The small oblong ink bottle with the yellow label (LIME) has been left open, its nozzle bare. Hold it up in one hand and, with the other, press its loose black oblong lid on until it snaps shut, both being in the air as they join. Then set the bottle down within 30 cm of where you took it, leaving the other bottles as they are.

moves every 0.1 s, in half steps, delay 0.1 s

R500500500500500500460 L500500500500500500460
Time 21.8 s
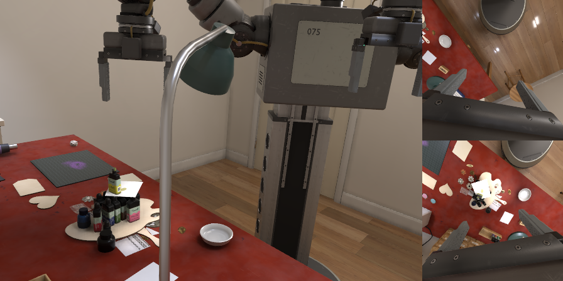C518 R464535416500600500600500500110e449442473 L582522405500600500600500500110e631426446

R498498501500496500460 L495500504502496503460
R495496504500488500460 L485500510506492508460
R491492505500480500460 L472502517511486514464
R488490507500474500460 L463504524513482520500
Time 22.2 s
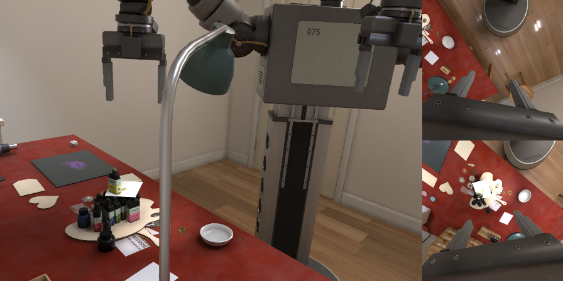C518 R463535416500600500600500506083e449442473 L580522406496600503600504504070e632426445

R485488507500468500460 L457504526516478523500
R483488508500464500500 L454502529519476524500
R482488509500464500500 L451500528520474525500
R482488509500464500500 L451500528518474526500
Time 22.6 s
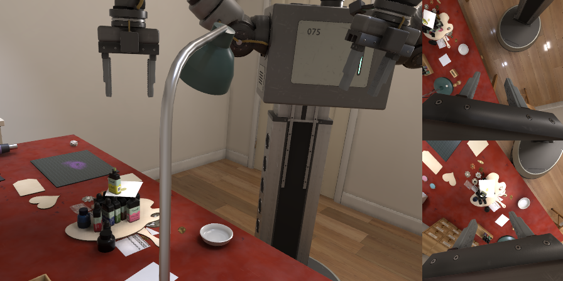C518 R460532418500600500595500532062e449441477 L569523412477596514595520524054e641433435

R482486509500464500500 L451500528518476526500
R483486511501464502500 L451502528518476526500
R485486510500466500500 L453500527518474526500
R482488509500464500500 L453500527518474526500
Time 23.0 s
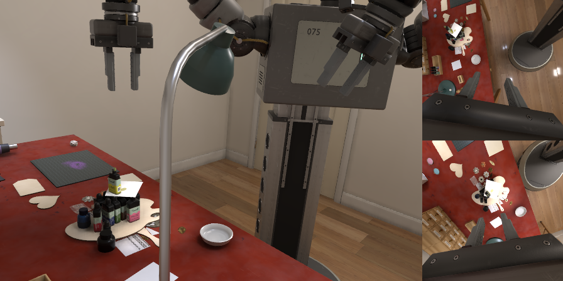C518 R456530420500600500585500553036e449440479 L560523417459589519586531541054e647438429

R481486508498464501500 L451500525520476525500
R482488509500464503500 L451500525520476525500
R483488508500466500500 L451498525518476526500
R485488510500468500500 L453498524518474526500e511540476
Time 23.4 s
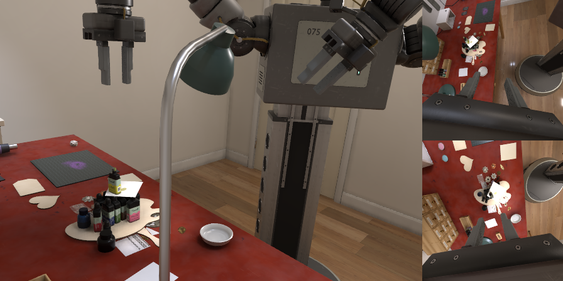C518 R453527421500600500569500573036e449438482 L550523423440577521571538560054e652448422

R488490507500474500500 L454498523517476525500e506540478
R489492506501480502500 L457498523516478523500e503542478
R494496502501488502500 L464498518513480520500
R498498501500496500500 L474498513511484514500
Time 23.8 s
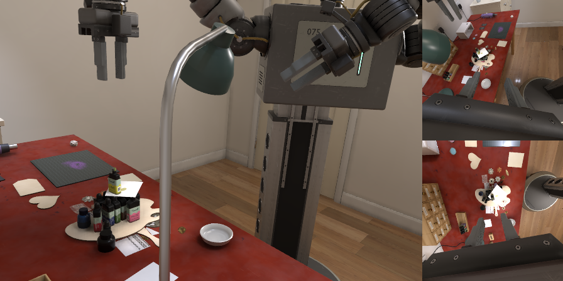C518 R450525423500600500555500584036e450437484 L541523427425563518552540575054e653457417

L485498510507492509500
hold
hold
hold
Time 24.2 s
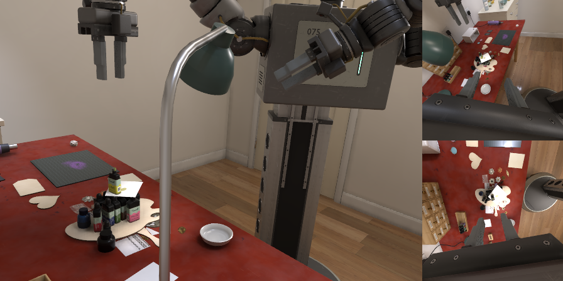C518 R450525423500600500554500584036e450437484 L538523429421558516546540580054e653461415

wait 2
R500502500
R500506500e502506499 L500506500e500506500
R500518500e502516499 L500518500e500518500
R500530500e502530499 L500530500e500530500
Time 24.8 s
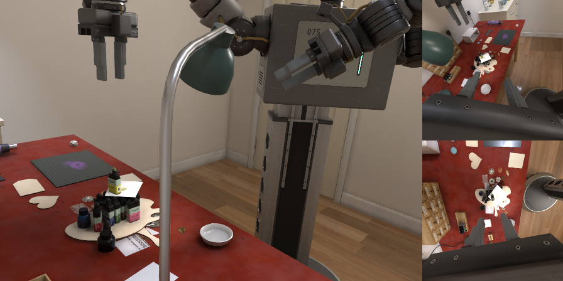C518 R450526423500600500554500584036e450439484 L538524429421558517546540579054e653462415

R500542500e500540500 L500542500e500540500
R502550499e497548500 L500552500e499550498
R500554500e496550498 L500556500e499554496
R500550500e496548498 L500550500e500550497
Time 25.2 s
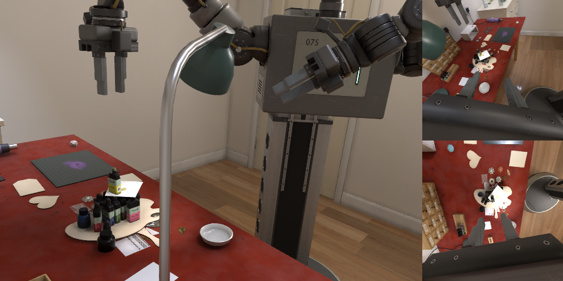C518 R450534423500600500554500584036e450445484 L538532429421558517546540579054e653469415

R500544500e499544498 L500544500e500544500
R501542502e500544500 L500542500e500542500
R501540502e501542502 L501540502e501540502
R500540500e500542500 L500540500e501540502
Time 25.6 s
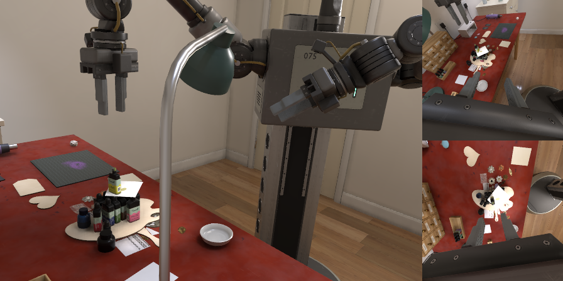C518 R450544423500600500554500584036e450455484 L538542429421558517546540579054e652479415

R500542500e500542500 L500542500e500542500
R500542500e500542500 L500540500e500542500
R500540500e502542499 L500540500e503542500
R500542500e502544499 L502542499e503544500
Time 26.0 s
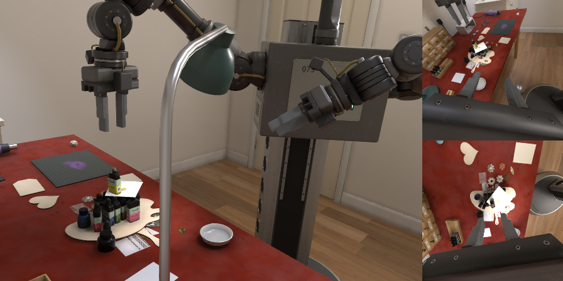C518 R450553423500600500554500584036e450464484 L538551429421558517546540579054e652488415

R502544499e500546500 L503546500e500546500
R502542499e500544500 L500544500e500542500
R500542500e500542500 L500542500e500542500
R500542503e500542500 L500542500e500542500
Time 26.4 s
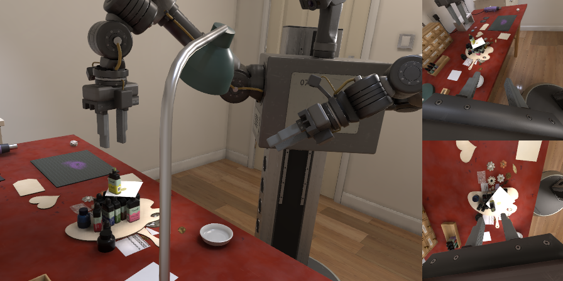C518 R450563423500600500554500584036e450475484 L538561429421558517546540579054e653499415

R501536502e501540502 L500536500e501538502
R500528500e505534503 L500528500e501532504
R500516500e506520501 L501514502e502518503
Re503506500 Le501506502
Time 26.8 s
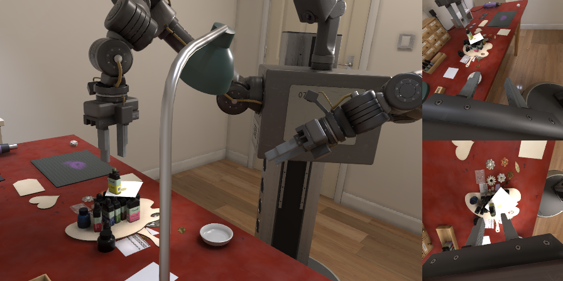C518 R450570423500600500554500584036e450481484 L538567429421558517546540579054e653505415

hold
hold
hold
R500522500 L500502500
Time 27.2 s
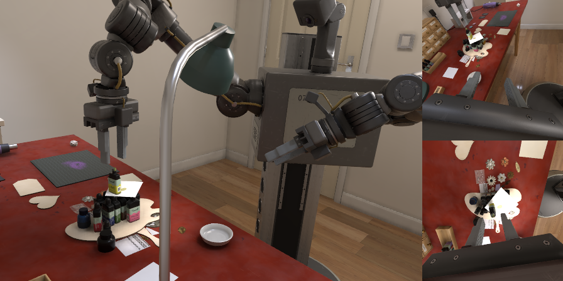C518 R450570423500600500554500584036e450482484 L538568429421558517546540579054e653506415

R500544500
R500560500
R500562500
R501552502
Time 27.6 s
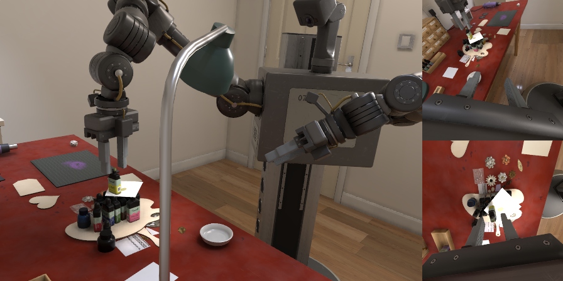C518 R450578423500600500554500584036e448486482 L538568429421558517546540579054e653506415

R502538499
R502520499
R500508500
hold
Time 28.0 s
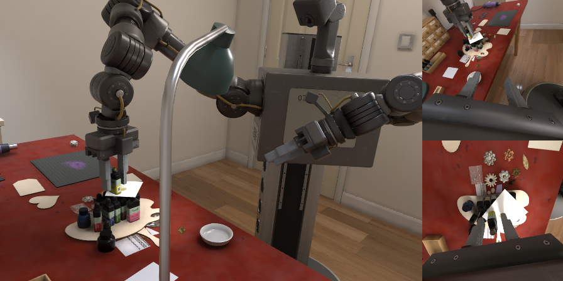C518 R450586423500600500554500584036e445490480 L538568429421558517546540579054e653506415

hold
hold
R501500502500500500464
hold
hold
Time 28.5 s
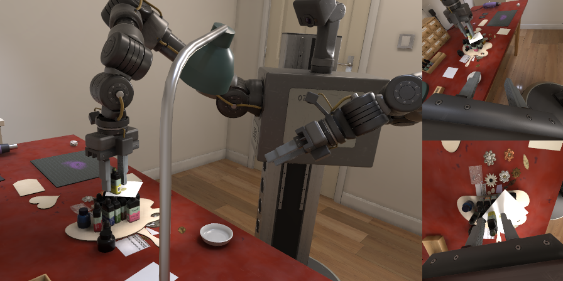C518 R450586423500600500554500584036e445490480 L538568429421558517546540579054e653506415

hold
hold
hold
R500488500 L494500502502496503500
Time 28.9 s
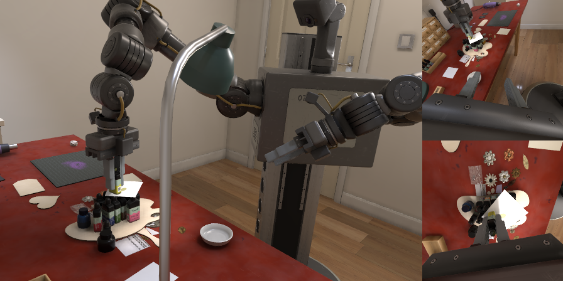C518 R450586423500600500554500584015e445490480 L538568429421558517546540579054e653506415

R502466499 L487500505506492508500
R512448506500506500500 L479500512510488513500
R532438518501516502500 L470498516511484517500
R553448529501526502500 L462498520514480522500
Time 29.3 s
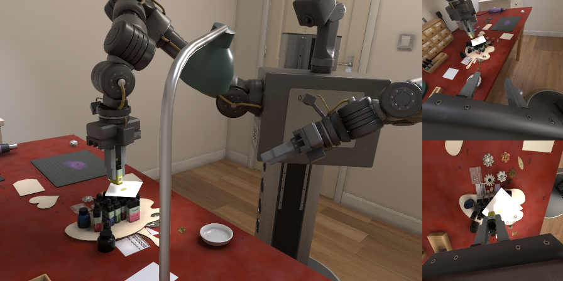C518 R452579424500600500557500582015e446487482 L534568430416553514538538584054e652509414

R567466537500532500500 L458496521516476523500
R575482540500536497500 L459498519517476522500
R576486542500538497500 L459498519517476525500e466554486
R579486542502538499500 L459498522517476525500e462562487
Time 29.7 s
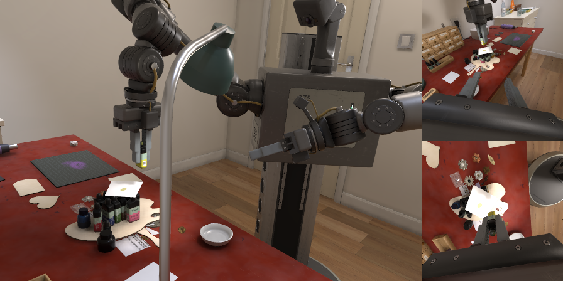C518 R465572431500600500574501567015e449482489 L526567434407537505518533593054e647519410

R579486539502538499500 L459498519517476525500e456570489
R580486531502538499500 L461498518517478525500e457578491
R580488521500536497500 L461498518516476523500e451586495
R570490511500530497500e515490483 L461498518517476522500e448596502
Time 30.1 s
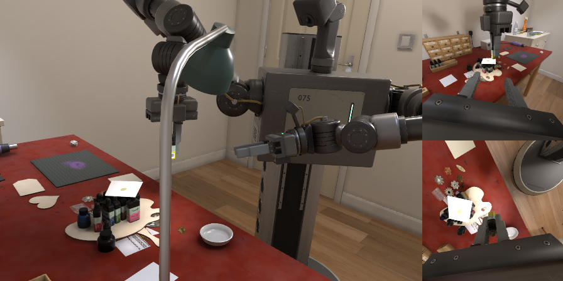C518 R481569439499600500590501544015e452478492 L517567438402521492497522597054e639533408

R557492504500524497500e507498479 L459498519517476525500e443610509
R536496500502514499500e505498483 L461498518517476525500e441618519
L462500517516478523500
L457500511515480519500
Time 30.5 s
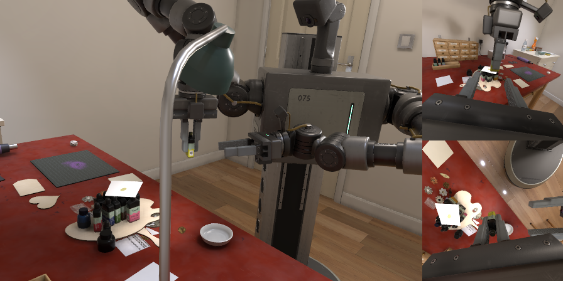C518 R491568440499600501595500531015e455476488 L509567442403507477478508597054e627554410

R502498499499500498500 L448500498510486513500
R500500500 L437498488505492509500
L436498484
L442498482
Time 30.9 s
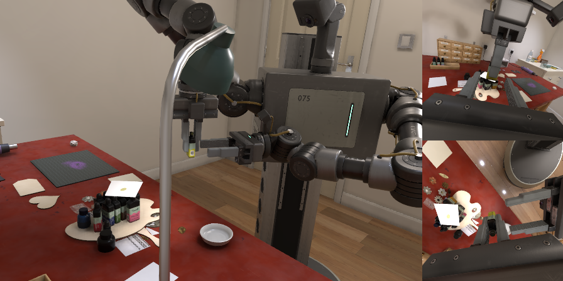C518 R491568440500600500595500531015e455476488 L496567441405500469469500595054e613568417

L452500484
L466500489
hold
hold
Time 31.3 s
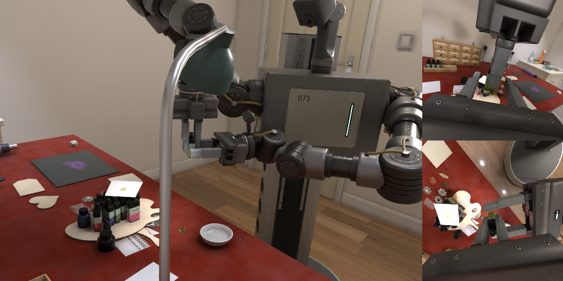C518 R491568440500600500595500531015e455476488 L488567438405500469469500595054e609568419

hold
hold
L500500500500500500460
L500500500500500500460
L500500500500500500460
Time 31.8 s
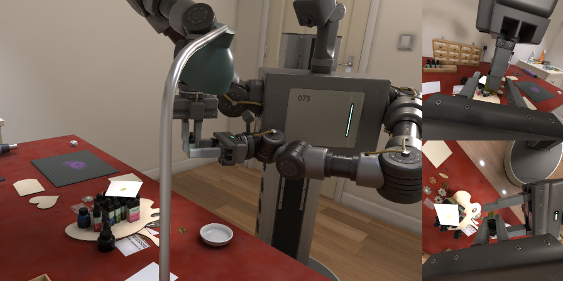C518 R491568440500600500595500531015e455476488 L488567438405500469469500595054e608567419

L500500500500500500460
L500500500500500500463
hold
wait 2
R501500502500500500511
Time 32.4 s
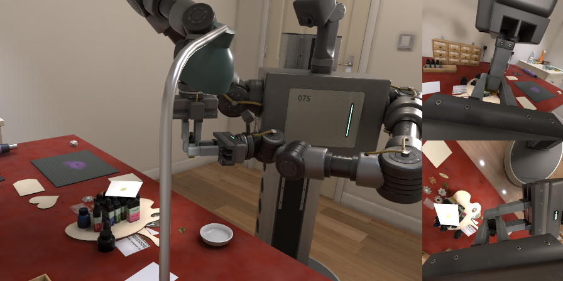C518 R491568439500600500595500531015e455476488 L488567438405500469469500595027e608567419

hold
hold
hold
R500488500
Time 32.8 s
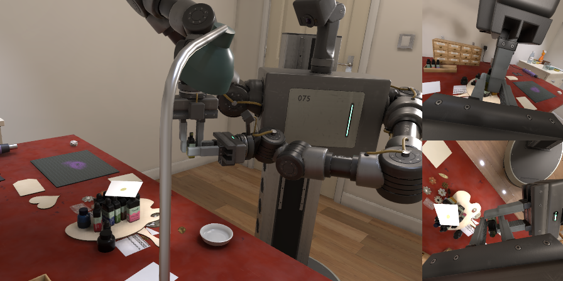C518 R491568440500600500595500531026e455476488 L488567438405500469469500595027e608567419

R500468500e504494512
R499446498e499496518
R495428497e505490526
R473436491e507492525
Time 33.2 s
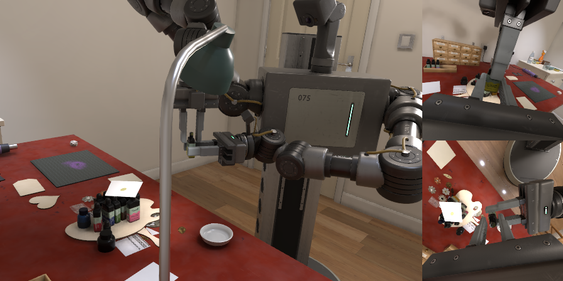C518 R491558439500600500595500531026e455475492 L488567438405500469469500595027e608567419

R440468481
R419512475
R417546471
R423566469
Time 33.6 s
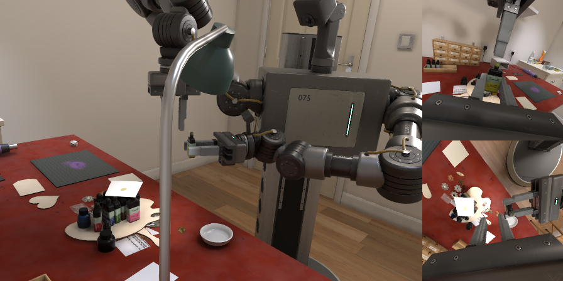C518 R479556436501600500595499531026e454477494 L489567438405500469469500595027e608567419

R433570463500500503500
R440568450
R445562436
R449558428
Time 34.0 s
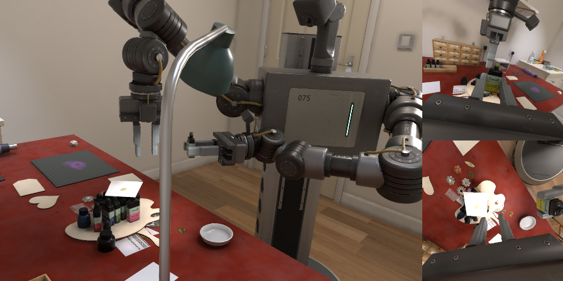C518 R465569427501600500595499531026e448484487 L488567438405500469469500595027e608567419

R452556423
R456554425
R457550429
R464540442
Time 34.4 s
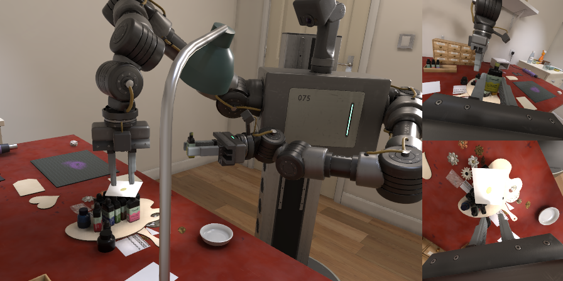C518 R455582410501600501595499531026e449491469 L488567438405500469469500595027e608567419

R474530457
R485520471
hold
hold
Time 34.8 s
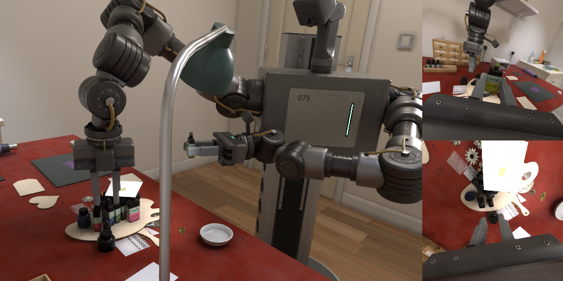C518 R451586403500600500595499531026e450493463 L488567438405500469469500595027e608567419

hold
R500500500
hold
R498510501
R500530503
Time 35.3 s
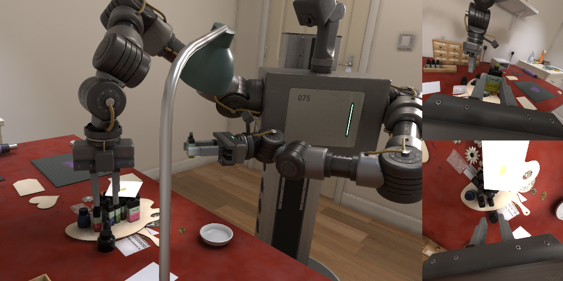C518 R451586403500600500595500531026e450494462 L488567438405500469469500595027e608567419

R499548506
R498560507500502500500
R497560505
R498552504
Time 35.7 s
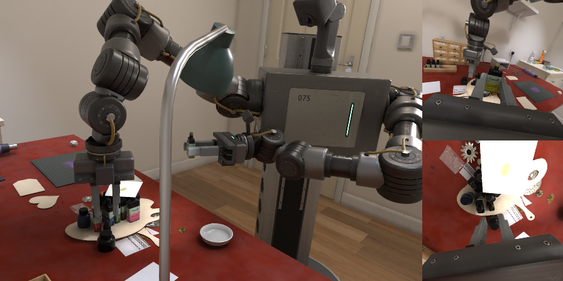C518 R451595404500600500595500531026e447498461 L488567438405500469469500595027e608567419

R500542503
R501534504
R501524504
hold
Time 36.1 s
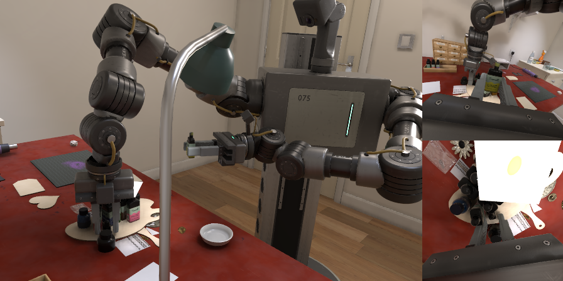C518 R450604405500600500595500530026e445503459 L488567438405500469469500595027e608567419

hold
R500498500
hold
R500500500500500500474
hold
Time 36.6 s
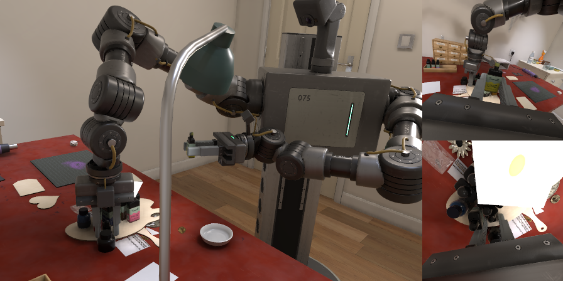C518 R450606405500600500595500530026e445504459 L488567438405500469469500595027e608567419

hold
hold
hold
hold
R503482498
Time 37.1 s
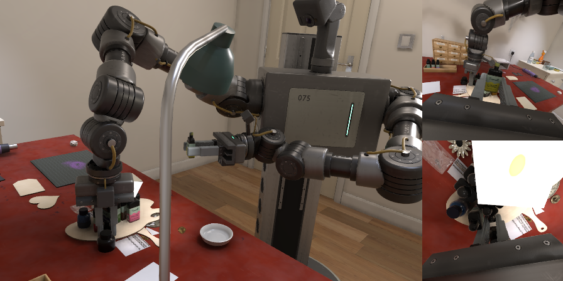C518 R450606405500600500595500530015e445504459 L488567438405500469469500595027e608567419

R503462495
R503436495
R504420499
R508404507
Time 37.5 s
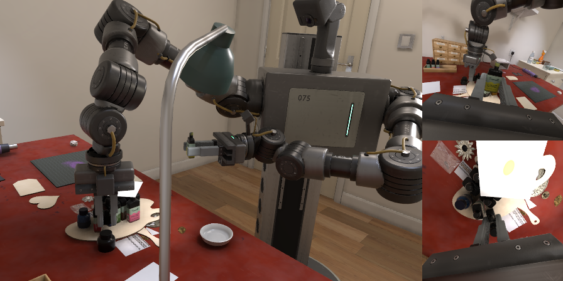C518 R451594404500600500595500530015e447498462 L488567438405500469469500595027e608567419

R515404519
R531416542
R543432565
R549444579
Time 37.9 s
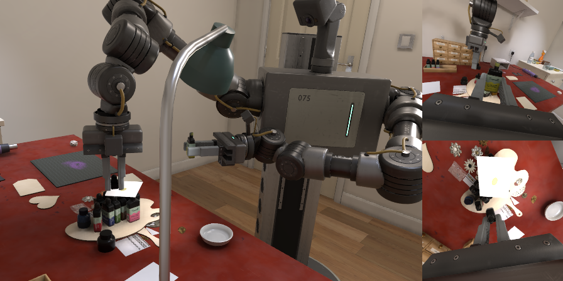C518 R455578410500600499595500530015e449490469 L488567438405500469469500595027e608567419

R550446580
R555444576
R558444571
R568444561503500500500
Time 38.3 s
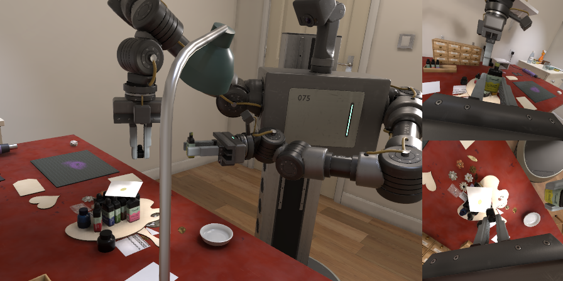C518 R466567426500600499595501530015e448484484 L488567438405500469469500595027e608567419

R577444546
R586446529
R586452516
R576466509502498499500
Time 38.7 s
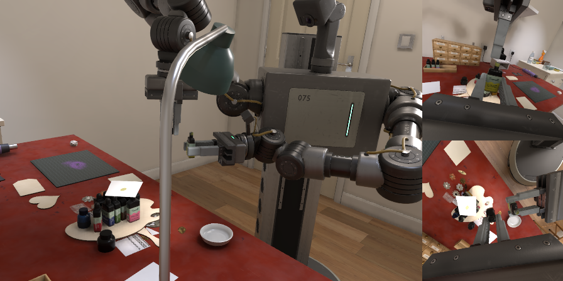C518 R482555435499600500595501530015e454477492 L488567438405500469469500595027e608567419

R558482506e516490488
R537504504e491512479
R518520504e481518479
R508518501
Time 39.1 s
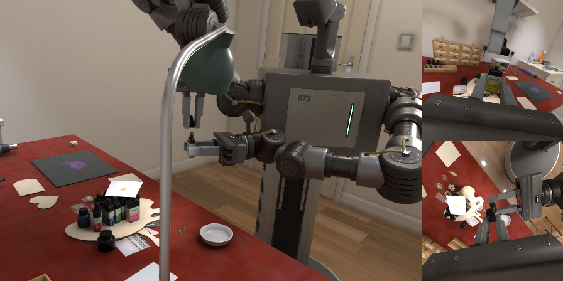C518 R492554436499600500595501531015e457475489 L488567438405500469469500595027e608567419

hold
hold
R500500500
hold
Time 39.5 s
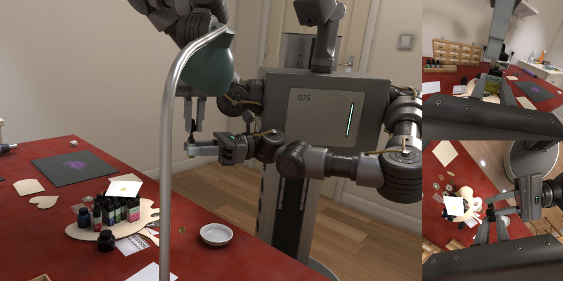C518 R493554436499600500595501531015e456475488 L489567438405500469469500595027e608567419

hold
R500504500500500497500
R500508500
R500510500
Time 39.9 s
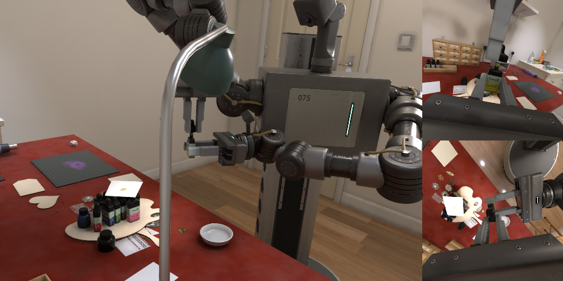C518 R492556436501600501595499531015e455476488 L489567438405500469469500595027e608567419

R500512500502500499500
R501510502
R501510502
R500508500
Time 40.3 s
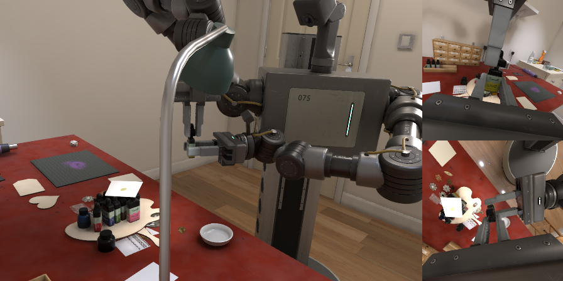C518 R492558436501600501595499531015e454477487 L488567438405500469469500595027e608567419

R500508500
R500506500
R501506502
R501506502
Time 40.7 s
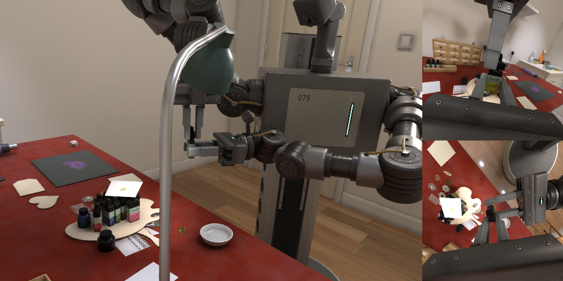C518 R492559436501600501595499531015e454477487 L488567438405500469469500595027e608567419

R500508500
hold
hold
hold
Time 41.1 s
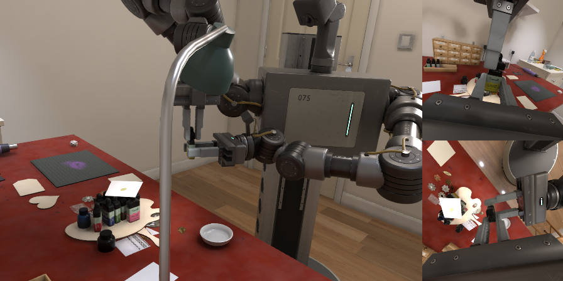C518 R492559436501600502595498531015e454478486 L488567438405500469469500595027e609567419

R501500502 L501494502
R501496502
hold
hold
R501502502
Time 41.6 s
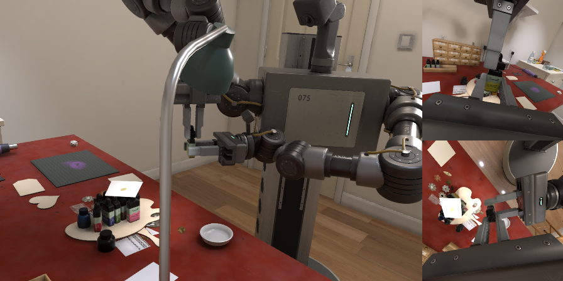C518 R492559436501600501595499531015e454477487 L489567438405500469469500595027e608567419

R501504502
R502504503
hold
R500500500
